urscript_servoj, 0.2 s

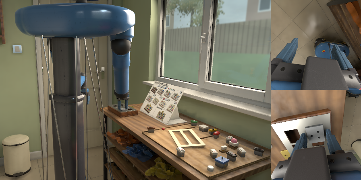R joints -22 28 74 0 -101 151, 561 -17 64, 0 0 -100, -78 63 0, 54. L joints 17 20 87 0 -108 -17, 535 350 76, 0 0 -100, 0 -100 0, 94. Torso joints 681. Base. Camera -1059 -737 548, 92 35 -18, 36 -93 2
servoj([-0.3895, 0.4827, 1.2881, 0.0038, -1.7691, 2.6368]) # right
rq_move(110) # right
servoj([0.2880, 0.3552, 1.5263, -0.0002, -1.8816, -0.2880]) # left
rq_move(0) # left
set_torso([0.681])
set_base([0.000, 0.000, 0.0000])

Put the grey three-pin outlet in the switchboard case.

servoj([-0.3894, 0.4840, 1.2869, 0.0037, -1.7701, 2.6370]) # right
rq_move(98) # right
servoj([0.2877, 0.3560, 1.5235, -0.0003, -1.8802, -0.2878]) # left
set_base([0.000, 0.000, 0.0004])
